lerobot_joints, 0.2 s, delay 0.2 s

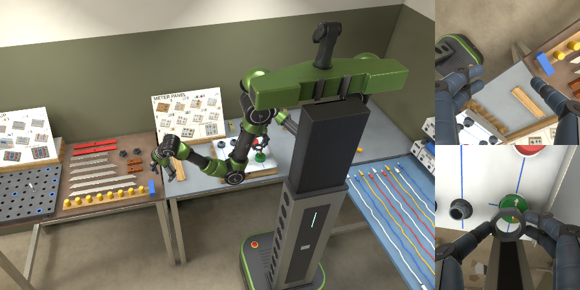R joints -42 2 114 35 -95 125, 342 97 156, 1 -2 -100, 28 -96 2, 41, tips 0 -28 144, 12 29 146, -12 30 146. L joints 86 8 126 24 -100 153, 151 635 261, 0 0 -100, 67 74 0, 64, tips 0 41 145, 12 -40 146, -12 -40 146. Torso joints 718. Base. Camera -931 596 1423, 72 -15 -68, -22 -98 -2
{"right_j1.pos": -42.1, "right_j2.pos": 2.1, "right_j3.pos": 113.6, "right_j4.pos": 34.6, "right_j5.pos": -95.1, "right_j6.pos": 125.2, "right_grip.pos": 32, "right_thumb_x.pos": 0.0, "right_thumb_y.pos": -28.3, "right_thumb_z.pos": 144.0, "right_index_x.pos": 11.5, "right_index_y.pos": 29.1, "right_index_z.pos": 146.2, "right_middle_x.pos": -11.5, "right_middle_y.pos": 29.6, "right_middle_z.pos": 146.4, "left_j1.pos": 86.3, "left_j2.pos": 8.0, "left_j3.pos": 126.2, "left_j4.pos": 23.9, "left_j5.pos": -100.0, "left_j6.pos": 152.9, "left_grip.pos": 51, "left_thumb_x.pos": 0.0, "left_thumb_y.pos": 41.0, "left_thumb_z.pos": 145.2, "left_index_x.pos": 11.5, "left_index_y.pos": -39.9, "left_index_z.pos": 146.5, "left_middle_x.pos": -11.5, "left_middle_y.pos": -39.9, "left_middle_z.pos": 146.4, "t1.pos": 717.7, "forward.pos": 0.0, "left.pos": 0.0, "turn_left.pos": 0.0}

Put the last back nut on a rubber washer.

{"right_j1.pos": -52.6, "right_j2.pos": 9.6, "right_j3.pos": 97.7, "right_j4.pos": 39.8, "right_j5.pos": -98.5, "right_j6.pos": 106.7, "right_grip.pos": 20, "right_thumb_x.pos": 0.0, "right_thumb_y.pos": -7.3, "right_thumb_z.pos": 138.0, "right_index_x.pos": 11.5, "right_index_y.pos": 11.1, "right_index_z.pos": 141.2, "right_middle_x.pos": -11.5, "right_middle_y.pos": 9.6, "right_middle_z.pos": 141.3, "left_j1.pos": 86.3, "left_j2.pos": 7.9, "left_j3.pos": 126.4, "left_j4.pos": 23.9, "left_j5.pos": -100.1, "left_j6.pos": 153.0, "left_grip.pos": 51, "left_thumb_x.pos": 0.0, "left_thumb_y.pos": 41.2, "left_thumb_z.pos": 145.2, "left_index_x.pos": 11.5, "left_index_y.pos": -39.7, "left_index_z.pos": 146.5, "left_middle_x.pos": -11.5, "left_middle_y.pos": -39.7, "left_middle_z.pos": 146.4, "t1.pos": 717.8, "forward.pos": 0.2, "left.pos": 0.0, "turn_left.pos": 0.0}
